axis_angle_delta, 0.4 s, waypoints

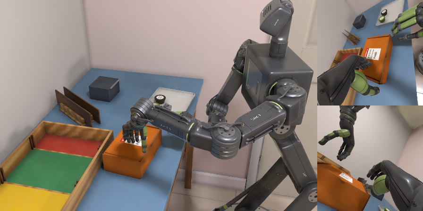R 444 15 139, 81 -33 -48, 44 -18 88, 20, tips 15 29 125, 21 64 125, 5 64 125, -13 65 121, -28 67 109. L 568 141 157, -4 11 -99, -34 93 12, 71, tips 15 -4 125, 21 -90 125, 4 -90 126, -13 -91 122, -28 -93 108. Base. Camera 581 1249 996, -7 -85 -52, -100 8 -1

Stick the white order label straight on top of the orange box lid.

right position: 0.0 0.0 0.0; gripper: 2.0; thumb: 0.0 0.0 0.0; index: 0.0 0.0 0.0; middle: 0.0 0.0 0.0; little: 0.0 0.0 0.0
left position: 0.1 -0.1 0.0; gripper: 7.1; thumb: 0.0 0.0 0.0; index: 0.0 0.0 0.0; middle: 0.1 0.0 0.0; ring: 0.0 0.0 0.0; little: 0.0 0.0 0.0
base: 0.0 0.0 0.0
